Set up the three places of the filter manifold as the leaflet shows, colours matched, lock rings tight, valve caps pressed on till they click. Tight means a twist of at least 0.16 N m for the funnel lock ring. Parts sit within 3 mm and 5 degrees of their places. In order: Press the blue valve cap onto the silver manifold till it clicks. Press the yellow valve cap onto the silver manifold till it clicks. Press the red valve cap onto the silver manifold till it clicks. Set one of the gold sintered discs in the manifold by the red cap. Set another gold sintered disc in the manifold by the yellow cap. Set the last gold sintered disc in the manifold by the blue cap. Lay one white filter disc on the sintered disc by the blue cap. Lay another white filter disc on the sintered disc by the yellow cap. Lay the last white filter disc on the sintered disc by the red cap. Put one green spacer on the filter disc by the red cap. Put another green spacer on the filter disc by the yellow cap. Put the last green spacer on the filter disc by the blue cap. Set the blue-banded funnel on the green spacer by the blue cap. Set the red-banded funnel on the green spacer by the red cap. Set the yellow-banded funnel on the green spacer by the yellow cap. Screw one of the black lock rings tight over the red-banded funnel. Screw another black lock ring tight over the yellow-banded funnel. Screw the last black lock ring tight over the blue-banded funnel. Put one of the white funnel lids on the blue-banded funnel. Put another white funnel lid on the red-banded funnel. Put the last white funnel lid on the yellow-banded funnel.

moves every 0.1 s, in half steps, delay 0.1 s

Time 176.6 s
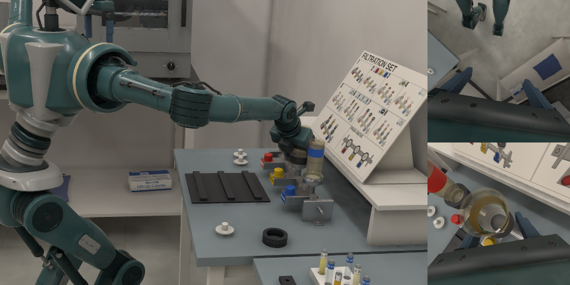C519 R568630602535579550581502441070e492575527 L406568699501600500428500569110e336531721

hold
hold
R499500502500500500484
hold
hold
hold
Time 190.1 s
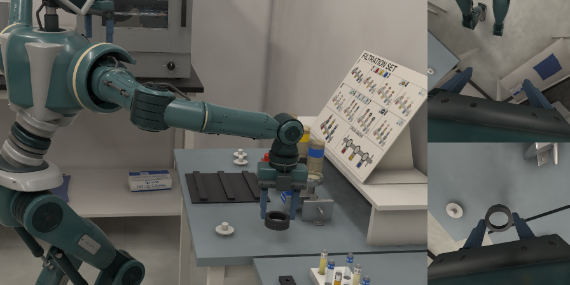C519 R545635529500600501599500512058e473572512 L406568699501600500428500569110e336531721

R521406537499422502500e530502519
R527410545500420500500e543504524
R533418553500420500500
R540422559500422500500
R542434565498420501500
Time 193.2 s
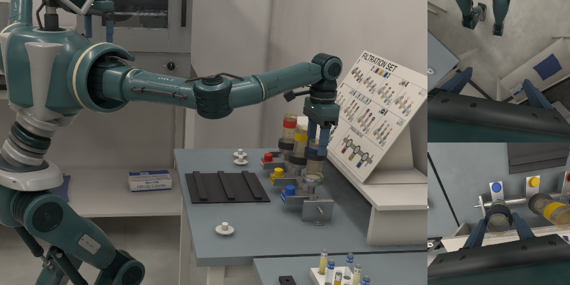C519 R571616571499600501476499597058e503575542 L406568699501600500428500569110e336531721

R500548500
R500530500
R502518501
R500510500
R500504500
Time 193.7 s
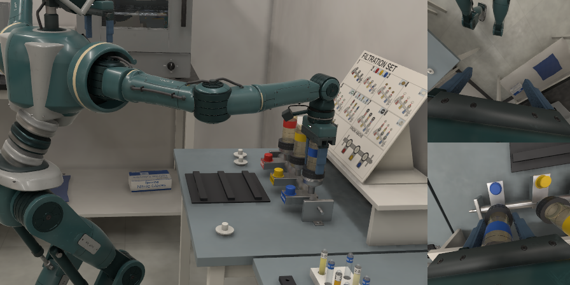C519 R572626571499600501476499597058e503576542 L406568699501600500428500569110e336531721

hold
hold
R500500500500528500500
R502500501500558500500
R502500501500584500500
R502500501501602498500
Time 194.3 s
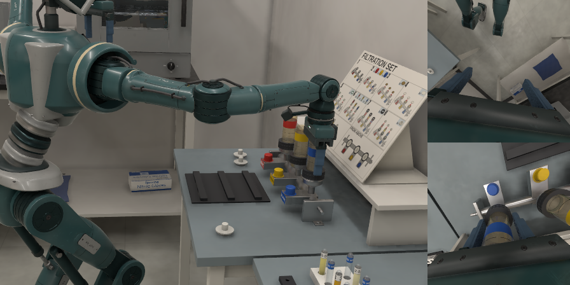C519 R571626571499600501504499600058e503576542 L406569699501600500428500569110e336531721

R500500500501610498500
R500500500500612500500
R500500500500610500500
R500500500501612498500
R500500500500610500500
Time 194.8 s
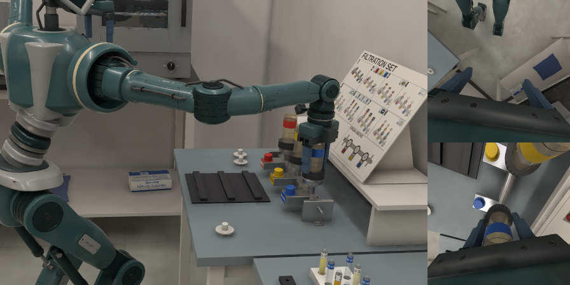C519 R572626571499600501587500550058e503577542 L406568699500600500428500569110e336531721

R500500500500612500500
R500500500501612498500e499494498 Le498500499
R500500500500610500500
R500500500500610500500
R500500500500610500500
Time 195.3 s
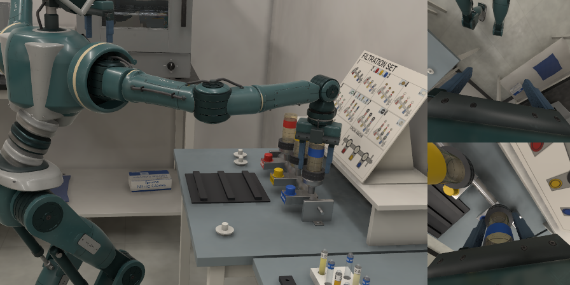C519 R572626571499600501587502451058e503576542 L406569699500600500428500569110e336531721

R498500499500612500500
R498500499500612500500
R498500499500612500500
R498500499500610500500
R498500499500610500500
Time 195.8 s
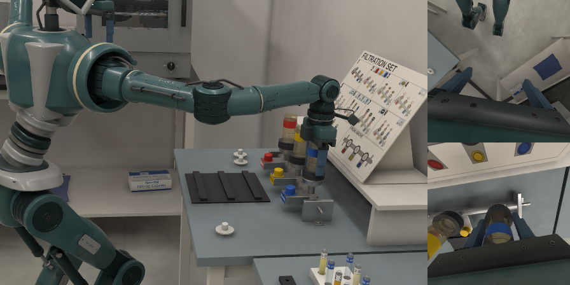C519 R572626571499600502503502400058e503577541 L406568699500600500428500569110e336531721

R498500499500612500500
R498500499500612500500
R498500501500610500500
R499500502500610500500e502494501
R499502502500610500500
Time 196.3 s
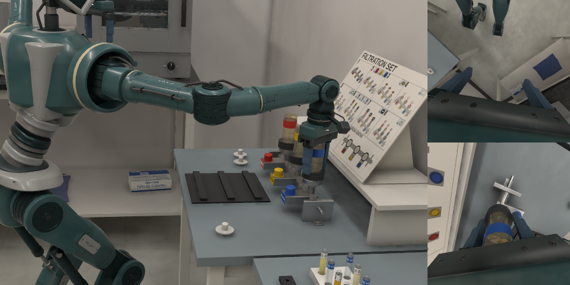C519 R572626571500600501416500446058e503576541 L406568699500600500428500569110e336530721

R499502502502612501500
R499500502502610501500
R499500502500610500500
R499500502500608500500
R499500502500594500500
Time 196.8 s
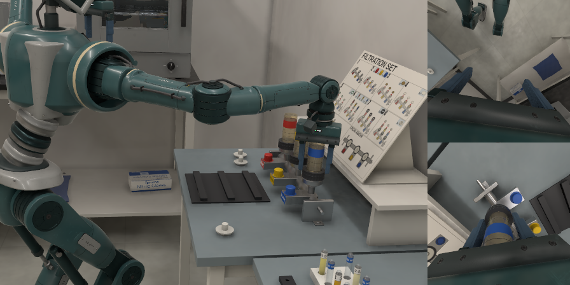C519 R572626571500600501410499544058e503576541 L406569699500600500428500569110e336530721

R500500500500572500500
R500500500500542500500
hold
hold
hold
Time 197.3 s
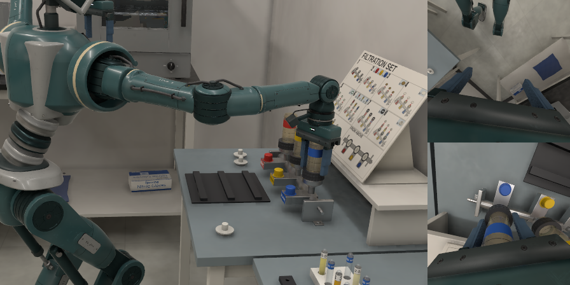C519 R572626571499600501438499579058e503577542 L406568699501600500428500569110e336530721

R500500500500500500508
hold
hold
hold
R500500500500484500500
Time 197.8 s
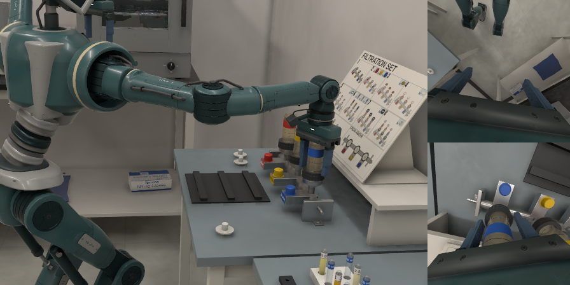C519 R572626571499600501438499579066e503577542 L406568699500600500428500569110e336530721

R500500500500456500500
R500500500500426500500
R500500500500404500500
R500500500500394500500
R500500500500390500500
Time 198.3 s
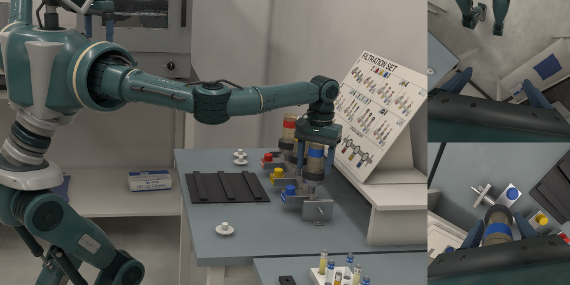C519 R572626571499600501405499531066e503577541 L406568699500600500428500569110e336530721

R500500500500388500500
R500500500500388500500
R500500500500390500500
R500500500500390500500
R500500500500388500500
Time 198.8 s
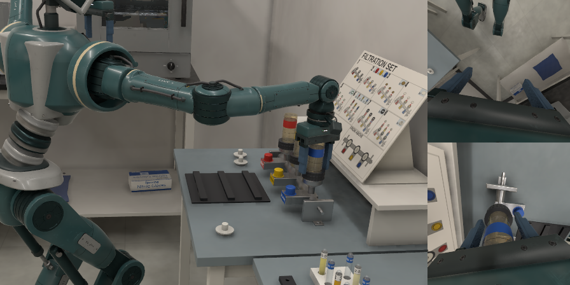C519 R572626571500600501425501434066e503577541 L406568699500600500428500569110e336530721

R500498500500388500500
R500498500500390500500
R500500500500390500500
R502500501500388500500
R502500501500388500500
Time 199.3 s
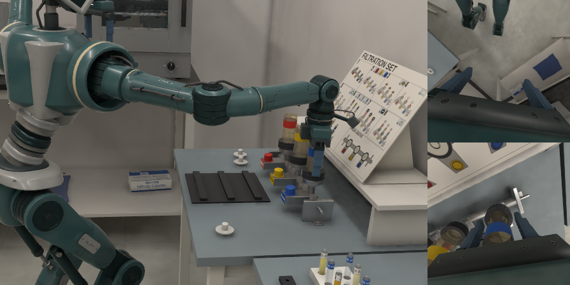C519 R572626571499600502518502402066e503577542 L406568699501600500428500569110e336530721

R500500500500390500500
R500500500500390500500e501494498
R500500500500390500500
R500498500500388500500
R500500500500388500500
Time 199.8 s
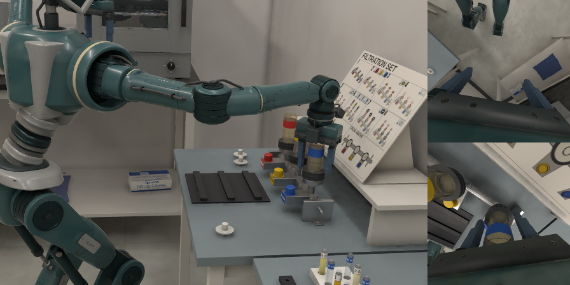C519 R572626571499600502593501464066e503577542 L406568699501600500428500569110e336530721

R500500500500390500500
R500500500500390500500
R500500500500388500500
R500500500500388500500
R500500500500388500500
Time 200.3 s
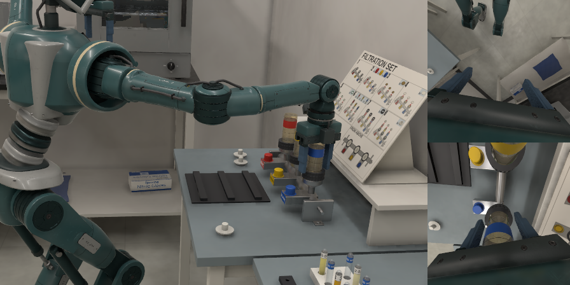C519 R572626571499600502579500562066e503577542 L406569699500600500428500569110e336530721

R500500500500390500500
R500500500500390500500
R500500500500396500500
R500500500500412500500
R500498500500440500500
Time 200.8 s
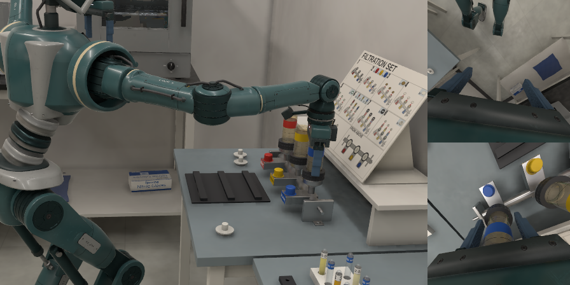C519 R572626571499600502492498600066e503577542 L406568699501600500428500569110e336530721

R500498500500472500500
R500500500
hold
hold
R500500500500500500490
hold
